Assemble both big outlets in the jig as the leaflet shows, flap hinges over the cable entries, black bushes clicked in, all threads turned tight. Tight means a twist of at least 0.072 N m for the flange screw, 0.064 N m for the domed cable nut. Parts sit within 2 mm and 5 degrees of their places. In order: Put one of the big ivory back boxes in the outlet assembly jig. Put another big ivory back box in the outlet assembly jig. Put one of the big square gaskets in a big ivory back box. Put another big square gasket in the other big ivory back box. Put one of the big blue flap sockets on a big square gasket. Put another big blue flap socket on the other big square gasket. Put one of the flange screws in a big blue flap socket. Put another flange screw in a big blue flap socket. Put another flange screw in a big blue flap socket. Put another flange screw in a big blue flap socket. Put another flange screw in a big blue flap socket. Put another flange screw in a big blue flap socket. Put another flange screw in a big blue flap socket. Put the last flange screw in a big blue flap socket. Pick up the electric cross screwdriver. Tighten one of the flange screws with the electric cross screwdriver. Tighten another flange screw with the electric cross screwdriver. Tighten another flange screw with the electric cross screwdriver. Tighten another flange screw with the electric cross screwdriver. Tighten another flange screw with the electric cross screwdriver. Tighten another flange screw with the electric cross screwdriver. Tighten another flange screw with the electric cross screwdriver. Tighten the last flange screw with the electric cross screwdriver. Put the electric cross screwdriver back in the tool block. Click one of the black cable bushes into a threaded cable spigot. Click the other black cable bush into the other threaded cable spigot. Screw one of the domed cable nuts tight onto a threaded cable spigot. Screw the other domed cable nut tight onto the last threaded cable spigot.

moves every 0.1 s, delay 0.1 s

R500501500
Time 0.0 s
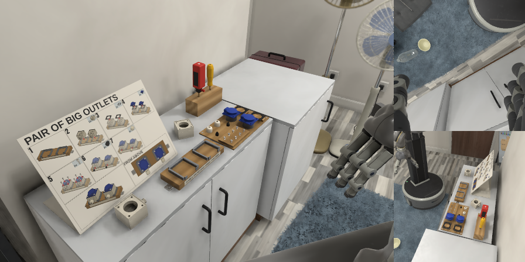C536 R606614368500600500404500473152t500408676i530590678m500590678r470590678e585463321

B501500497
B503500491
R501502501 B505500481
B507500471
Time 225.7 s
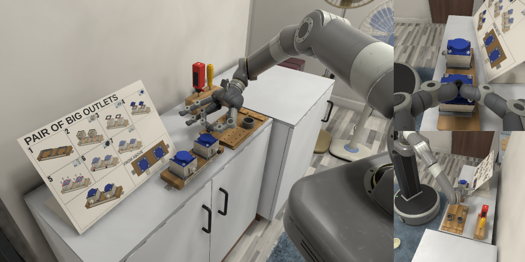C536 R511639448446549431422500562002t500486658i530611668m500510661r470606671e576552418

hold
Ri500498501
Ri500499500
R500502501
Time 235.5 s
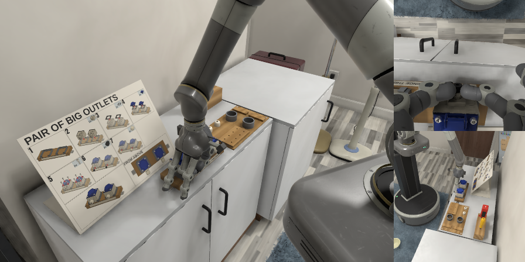C536 R501654411501600499438500422006t500483659i530595676m500512660r470608671e541501387

hold
hold
R499501500501499501500
R501501499
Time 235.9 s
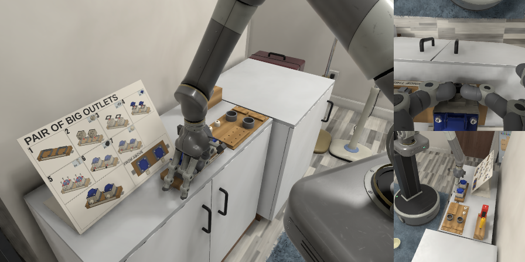C536 R501654411501600499438500422006t500483659i530595676m500512660r470608671e541501387

hold
hold
hold
Rt500512493m500483490r500501500
Rt500499500m500499500
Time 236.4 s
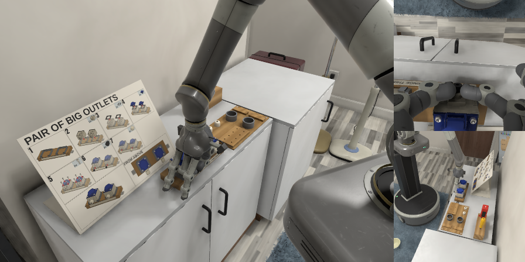C536 R501654411500600500439500421006t500483659i530595676m500511660r470608671e542500387

Rt500498500m500501500
Rt500497500m500503500r500500501
Rt500496500m500504500r500500501
Rt500495500m500505500
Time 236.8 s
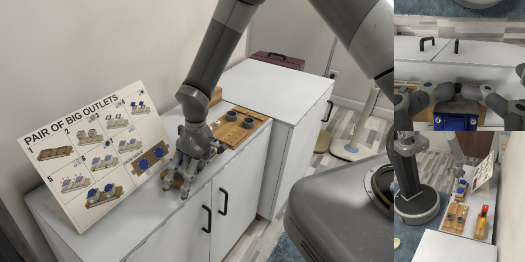C536 R501654411500600500439500421009t500481659i530595676m500513660r470608670e542500387

Rt500498500i500512494r500507495
Rt500501499i500517491r500512491
R502501498i500517490r500512491
R506501495t500502499i500516489r500510492
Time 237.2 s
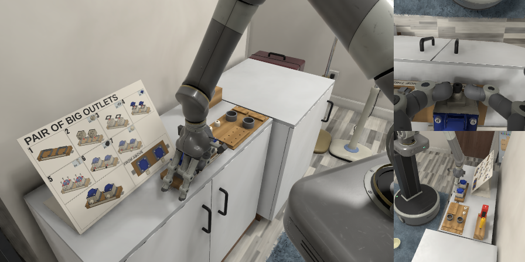C536 R501655411500600500439500421015t500478659i530607670m500517660r470615665e542500387

R508502494t500506499i500515489m500495500r500508493
R508503494
R507506495t500505500m500495500
R507508496t500504500m500495500
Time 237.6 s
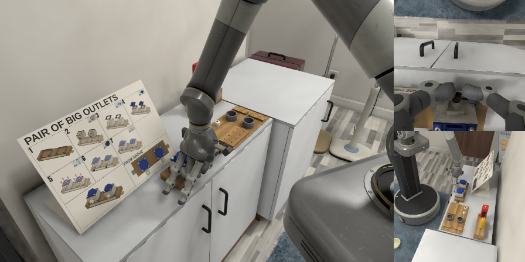C536 R504655408500600500439500421007t500483658i530624657m500513660r470622659e542499386

R505507497t500503500m500495500
R502503499t500504500m500495500
Rt500504500
Rt500505500
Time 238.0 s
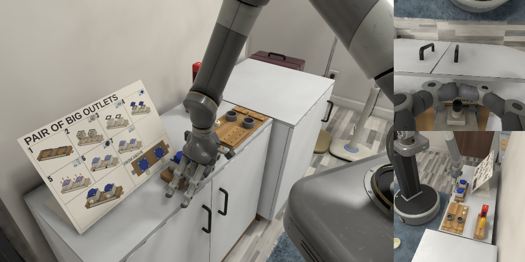C536 R506657407500600500439500421000t500487658i530625657m500508661r470622660e541500386

Rt500501499i500499501m500497498r500502498
Rt500501498i500496503m500495497r500499501
Rt500501498i500495505r500498502
R499501501i500495504m500496498r500497502
R497501502i500493505r500497502
R496501503i500494505r500498502
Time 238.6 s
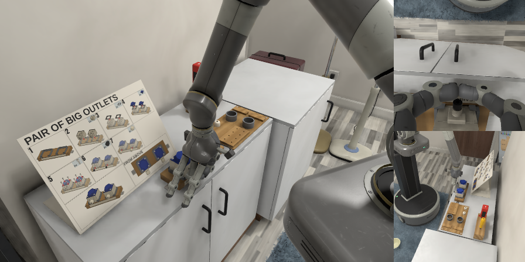C536 R506657408500600500439500421000t500488658i530619662m500507660r470618663e542500386

R496502503i500494505r500495504
R496502504i500495503
R496501504i500499500r500498501
R496501503t500501499i500501499
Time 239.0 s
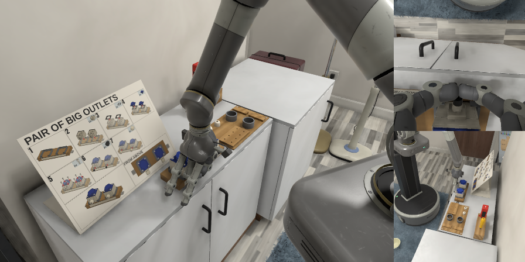C536 R504657409500600500439500421000t500488658i530611668m500507660r470614666e541501387

R495501503t500504498i500501500m500493496r500500499
R494501505t500511493i500498501m500482488r500497502
R493501506t500518488i500496503m500473479r500493505
R491501507t500519487i500495503m500471477r500492505
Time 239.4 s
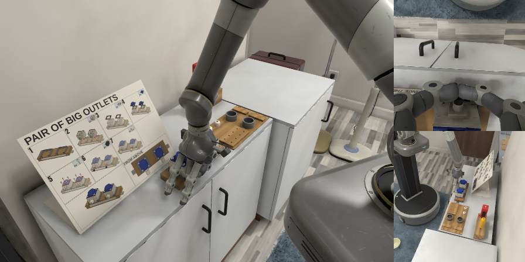C536 R503657410501600499438500421000t500489657i530611668m500506659r470612667e541501387

R489500508i500492505m500472478r500492505
R487500509r500492505
R486501510i500493504r500492504
R484501511i500495503
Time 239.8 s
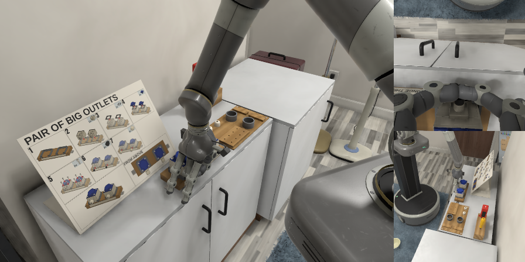C536 R503657410501600499438500422000t500489656i530604672m500505659r470602673e541502388

R482500513i500496502m500472479r500496502
R499503501500500500500i500497501r500497501
R499503501r500497501
Ri500497501
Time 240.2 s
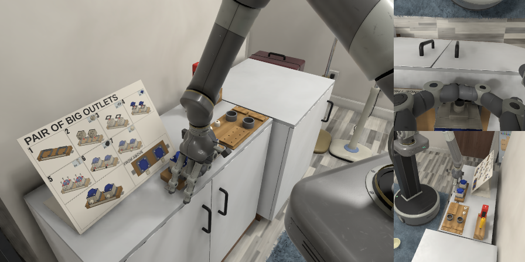C536 R504658410500600500437500422000t500489656i530598675m500505659r470596676e541501387

Ri500496501
hold
hold
R501501499
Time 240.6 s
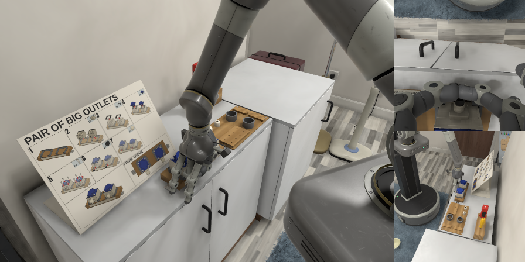C536 R504658410501600499437500422000t500489656i530594676m500505659r470595676e541502388

R505501496
R505501496
hold
hold
